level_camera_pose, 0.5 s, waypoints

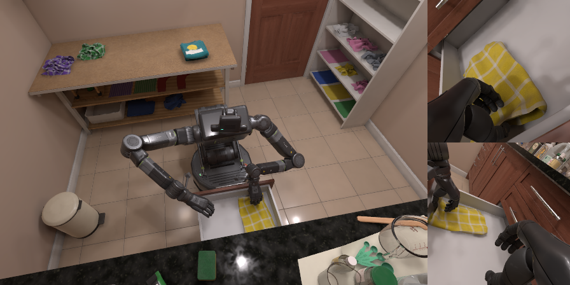R -88 1154 424, 20 98 -7, 92 -21 -33, 46, tips 15 16 124, 21 77 125, 4 78 125, -13 78 122, -28 80 110. L 181 1343 554, -2 99 11, -16 -11 98, 28, tips 15 -25 124, 21 -68 125, 4 -68 125, -12 -69 122, -28 -71 109. Base. Camera 1863, -3 80 60, 100 4 0
R478788356520598493592479467046t500500500i500500500m500500500r500500500l500500500 L545836389498599511484489598028t500500500i500500500m500500500r500500500l500500500 B500500500

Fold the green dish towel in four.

Rt500501500m500499500 L546820387499599510484490598030t500502500i500498500m500498500r500498500l500498500
